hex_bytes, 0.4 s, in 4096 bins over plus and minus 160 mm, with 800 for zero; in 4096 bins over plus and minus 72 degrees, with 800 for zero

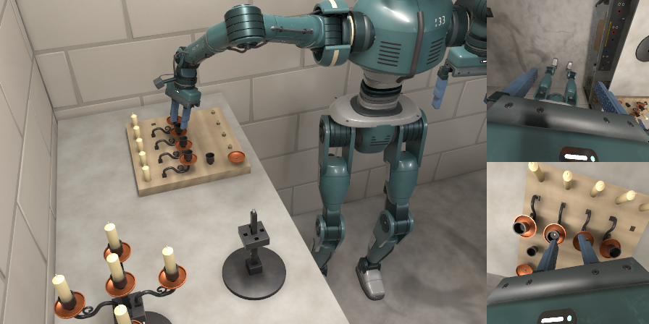R -215 774 1158, -22 96 -14, -70 -6 71, 40. L 477 523 849, 0 100 0, -99 0 -10, 110. Base. Camera 1780, -1 63 78, 100 2 0

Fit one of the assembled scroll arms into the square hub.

84276880D95F89235FA3C800800800800800800000800800800
